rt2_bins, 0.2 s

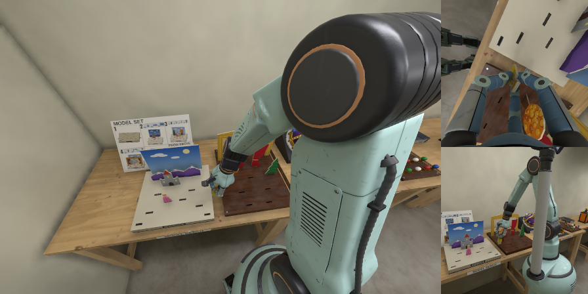R 351 66 119, 8 25 -96, 97 -26 1, 0, tips 0 -11 146, 5 4 146, -6 4 146. Base. Camera 43 178 700, 65 -28 -70, -39 -92 0

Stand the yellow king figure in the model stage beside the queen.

0 145 161 127 128 128 128 211 128 128 128 128 128 128 128 128 128 128 128 128
